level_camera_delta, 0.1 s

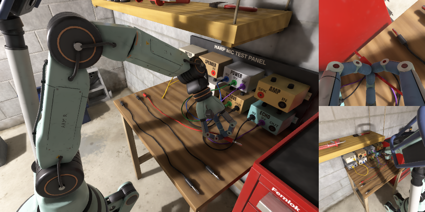R 192 451 410, 41 78 -47, -66 61 44, 3, tips 0 -10 129, 9 2 132, -9 2 132. Base. Camera 535, -3 60 80, 100 6 0

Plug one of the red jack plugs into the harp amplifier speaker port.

R512484516485462502497t500501500i489497493m510497493 B500500500
